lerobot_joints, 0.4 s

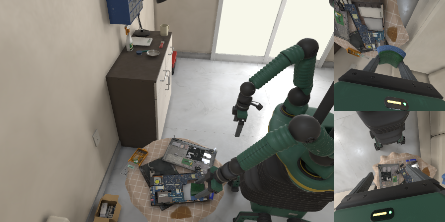R joints -24 11 2 119 -1 50 27, 380 -38 848, 0 0 -100, 0 100 0, 110. L joints 32 38 19 121 14 -12 -31, 563 304 723, 57 4 -82, -7 100 0, 63. Torso joints 483. Base. Camera 618 888 1742, 13 -74 -66, -99 -17 0
{"right_j1.pos": -24.5, "right_j2.pos": 11.1, "right_j3.pos": 2.2, "right_j4.pos": 118.6, "right_j5.pos": -0.6, "right_j6.pos": 50.3, "right_j7.pos": 27.0, "right_grip.pos": 100, "left_j1.pos": 31.6, "left_j2.pos": 38.1, "left_j3.pos": 19.1, "left_j4.pos": 121.0, "left_j5.pos": 14.0, "left_j6.pos": -12.0, "left_j7.pos": -30.6, "left_grip.pos": 57, "t1.pos": 482.7, "forward.pos": 0.0, "left.pos": 0.0, "turn_left.pos": 0.0}

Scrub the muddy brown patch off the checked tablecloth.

{"right_j1.pos": -24.3, "right_j2.pos": 11.1, "right_j3.pos": 2.4, "right_j4.pos": 118.4, "right_j5.pos": -0.7, "right_j6.pos": 50.5, "right_j7.pos": 27.1, "right_grip.pos": 100, "left_j1.pos": 31.4, "left_j2.pos": 38.0, "left_j3.pos": 18.8, "left_j4.pos": 120.9, "left_j5.pos": 13.5, "left_j6.pos": -11.9, "left_j7.pos": -29.9, "left_grip.pos": 56, "t1.pos": 478.6, "forward.pos": 0.0, "left.pos": 0.1, "turn_left.pos": 0.0}
